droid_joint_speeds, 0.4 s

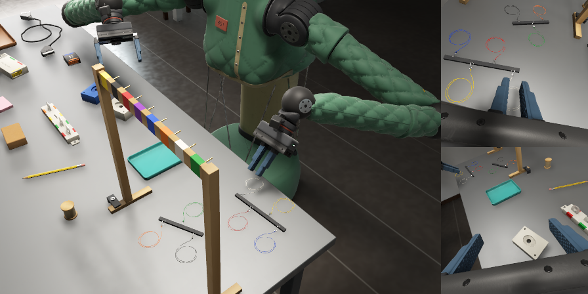R joints 61 57 -45 141 -105 63 20, 587 -102 956, 45 68 -58, 84 -53 4, 110. L joints -11 71 20 136 -122 69 32, 616 466 846, 72 -9 -69, -13 -99 -1, 18. Torso joints 451. Camera 1305 927 1658, -57 -48 -66, -64 77 -1

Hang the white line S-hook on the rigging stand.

[0.00, 0.00, 0.00, 0.00, 0.00, 0.00, 0.00, 0.00, 0.02, 0.02, -0.07, -0.01, -0.03, -0.02, 0.07, 0.83, -0.001]
